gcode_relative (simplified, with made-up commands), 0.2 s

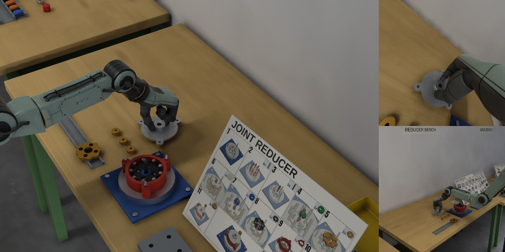R 573 480 857, 0 0 -100, 76 65 -1, 17, tips 20 32 149, 20 81 150, 9 54 75, -13 52 68. Base. Camera 845 -795 1975, -11 75 -66, 99 14 0

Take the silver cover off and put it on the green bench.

G91 G1 X0.0 Y0.0 Z0.0 A0.0 B0.0 C0.0 S21.1
M100 (thumb) -1.1 -13.7 2.7
M100 (index) -2.0 13.6 2.6
